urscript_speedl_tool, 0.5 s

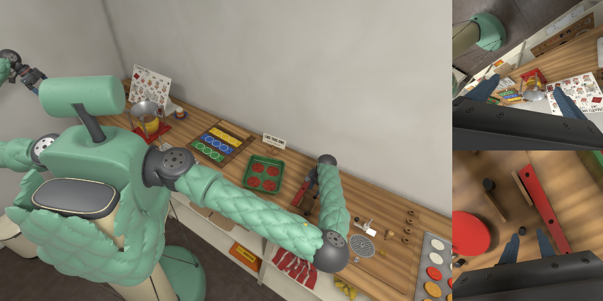R 452 1030 749, -1 100 1, -59 -2 81, 36. L -971 674 1156, 42 91 5, -12 0 99, 110. Base. Camera 1098, -1 70 71, 100 1 0

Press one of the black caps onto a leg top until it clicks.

speedl(in_tool([-0.010, -0.024, 0.009, 0.01, 0.00, 0.01]), a=5) # right
rq_move(173) # right
speedl(in_tool([0.000, 0.000, 0.000, 0.00, 0.00, 0.00]), a=5) # left
rq_move(0) # left
set_base([0.000, 0.000, 0.000])
